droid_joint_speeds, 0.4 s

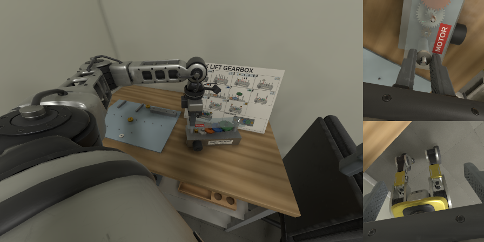R joints 111 34 -71 118 -60 107 -89, 300 -100 324, 0 0 -100, 0 -100 0, 110. L joints 77 67 -76 115 -94 93 5, 391 289 121, 0 0 -100, -67 -74 0, 20. Torso joints 436. Base. Head 45 43. Camera 98 59 465, 52 52 -68, 71 -71 0

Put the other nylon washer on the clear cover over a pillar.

[0.00, 0.00, 0.00, 0.00, 0.00, 0.00, 0.00, 0.00, 0.02, 0.00, 0.01, 0.00, 0.02, 0.02, 0.00, 0.72, 0.000, 0.000, 0.000, 0.000, 0.00, 0.00]
